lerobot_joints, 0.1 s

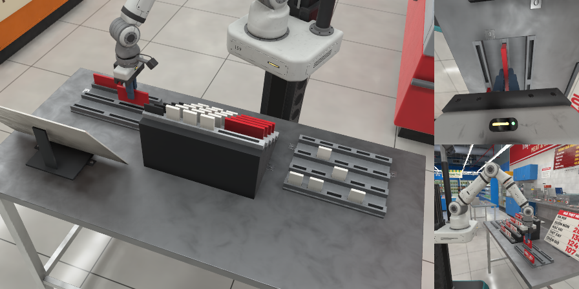R joints 15 42 101 0 36 55, 592 -146 69, 1 0 -100, 94 34 1, 7. Torso joints 533. Base. Camera 1303 768 957, -56 -44 -70, -64 77 3
{"j1.pos": 15.3, "j2.pos": 42.3, "j3.pos": 100.7, "j4.pos": -0.2, "j5.pos": 36.5, "j6.pos": 55.0, "grip.pos": 7, "t1.pos": 532.7, "forward.pos": 0.0, "left.pos": 0.0, "turn_left.pos": 0.0}

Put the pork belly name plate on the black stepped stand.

{"j1.pos": 13.9, "j2.pos": 37.2, "j3.pos": 100.9, "j4.pos": -0.2, "j5.pos": 41.6, "j6.pos": 56.5, "grip.pos": 0, "t1.pos": 532.7, "forward.pos": 0.0, "left.pos": 0.0, "turn_left.pos": 0.0}
